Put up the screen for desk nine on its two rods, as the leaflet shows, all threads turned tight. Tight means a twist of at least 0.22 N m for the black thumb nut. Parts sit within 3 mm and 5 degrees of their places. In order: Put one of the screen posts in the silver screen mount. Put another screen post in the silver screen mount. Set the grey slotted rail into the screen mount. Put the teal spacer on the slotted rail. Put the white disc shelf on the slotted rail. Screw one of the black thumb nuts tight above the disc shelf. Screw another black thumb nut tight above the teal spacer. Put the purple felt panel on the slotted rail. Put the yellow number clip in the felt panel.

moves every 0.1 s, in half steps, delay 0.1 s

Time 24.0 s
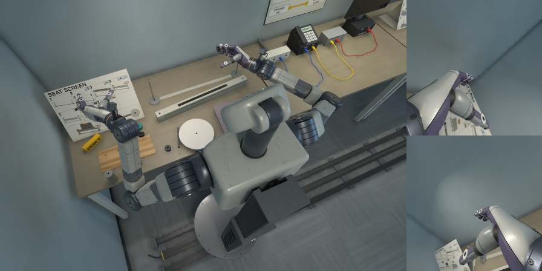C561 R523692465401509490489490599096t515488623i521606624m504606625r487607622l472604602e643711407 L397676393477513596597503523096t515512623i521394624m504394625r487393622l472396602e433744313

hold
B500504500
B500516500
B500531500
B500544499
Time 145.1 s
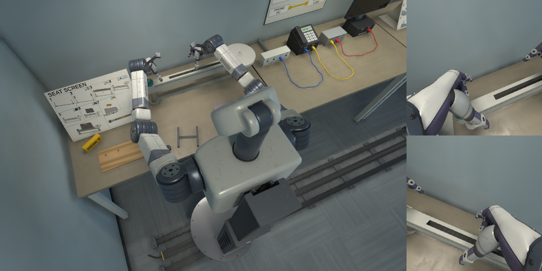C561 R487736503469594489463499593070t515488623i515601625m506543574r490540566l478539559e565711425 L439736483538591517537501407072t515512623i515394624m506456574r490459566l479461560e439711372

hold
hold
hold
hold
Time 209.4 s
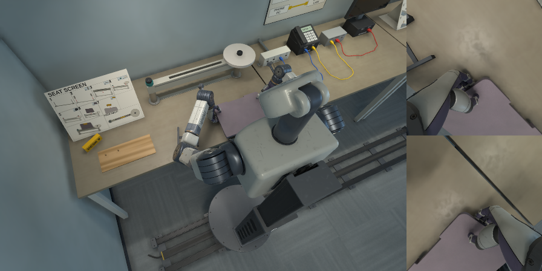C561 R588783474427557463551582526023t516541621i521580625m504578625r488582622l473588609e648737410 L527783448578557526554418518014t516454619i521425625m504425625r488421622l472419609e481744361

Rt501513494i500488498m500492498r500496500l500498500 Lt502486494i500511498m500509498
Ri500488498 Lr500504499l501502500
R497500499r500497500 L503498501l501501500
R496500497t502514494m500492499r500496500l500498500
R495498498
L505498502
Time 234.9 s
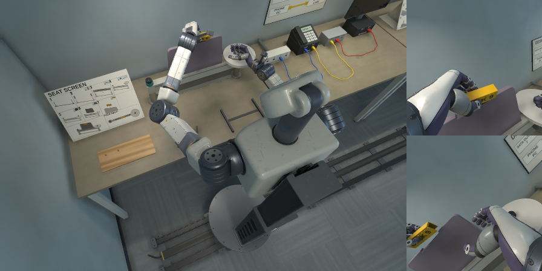C561 R542719503403507522522496597058t515511624i521584625m504583625r488584622l473586610e632745408 L497694502531582548523543413018t515470624i521436625m504437625r488438622l472438609e461697385

L498514501503500501500
L498506505
L494500512
L495498513499500498500
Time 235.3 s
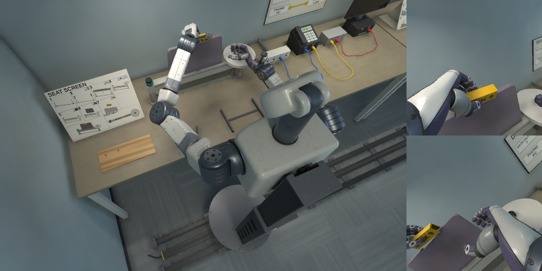C561 R542719503403507522522496597058t515511624i521584625m504583625r488584622l473586610e632745408 L496696503531581550523544413018t515470624i521436625m504437625r488438622l472438609e462699385

L495500513495500498500
L495500513487498495500
L494500514478496491500
L495500513474496488500
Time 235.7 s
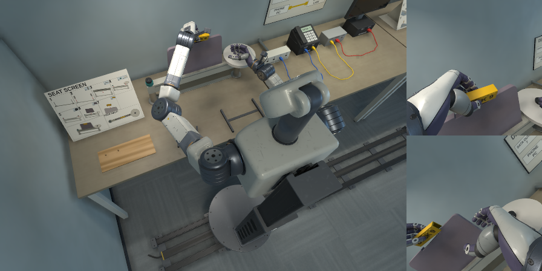C561 R542719503403507522522496597058t515511624i521584625m504583625r488584622l473586610e632745408 L495696506533583544525537411018t515470624i521436625m504437625r488438622l472438609e464696387

L496502511472496489500
L495506509472496489500
L495508507475496490500
L497512504480496490500
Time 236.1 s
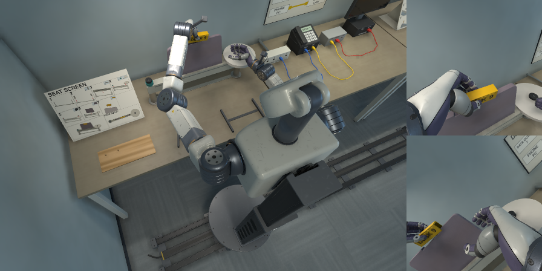C561 R542719503403507522522496597058t515511624i521584625m504583625r488584622l473586610e632745408 L495697507540587528530516406018t515470624i521436625m504437625r488438622l472438609e470688393

L496514500483496488500
L491518495489498487500
L491520491498500487500
L492514493
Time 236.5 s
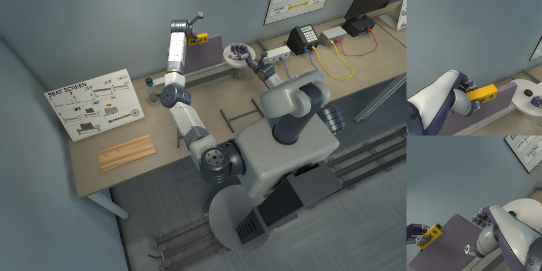C561 R542719503403507522522496597058t515511624i521584625m504583625r488584622l473586610e632745408 L494700507547586520533503406018t515470624i521436625m504437625r488438622l472438609e474685395

L496504497501500497500
hold
hold
hold
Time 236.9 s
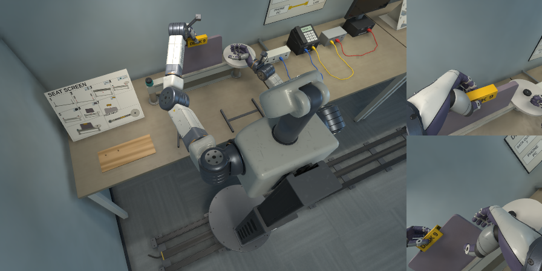C561 R542719503403507522522496597058t515511624i521584625m504583625r488584622l473586610e632745408 L493701506549585520533503406018t515470624i521436625m504437625r488438622l472438609e472687394

L495512498503500492500
L490524494507500483500
L488528494506500481500
L492520497506500484500
